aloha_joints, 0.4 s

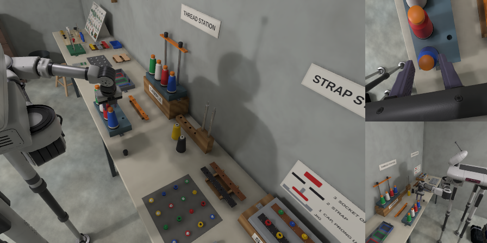R joints -105 106 85 133 93 91 -119, 519 282 178, 1 34 -94, 100 0 1, 40. Torso joints 662. Base. Camera 345 -571 830, 45 60 -67, 84 -54 8
[-1.837, 1.853, 1.485, 2.327, 1.623, 1.597, -2.073, 0.36, 0.662, 0.000, 0.000, 0.000]

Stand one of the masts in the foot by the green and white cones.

[-1.726, 1.924, 1.357, 2.220, 1.440, 1.668, -2.086, 0.36, 0.662, 0.000, 0.000, 0.000]
